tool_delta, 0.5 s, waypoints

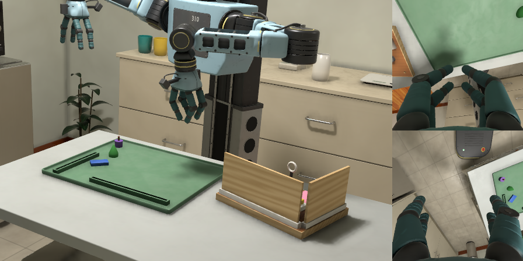R -374 283 1750, 0 100 0, 63 0 -78, 112, tips 19 -66 131, 19 66 131, -19 66 131, -19 -66 131. L 4 418 1437, 11 99 8, -70 2 72, 14, tips 18 15 131, 19 -16 131, -19 -15 131, -19 15 131. Base. Camera 577, 2 31 95, 100 -6 0

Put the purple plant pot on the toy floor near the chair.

R500499500500500500500 L540658522507512598501t500500500m500500500r500500500 B500500500
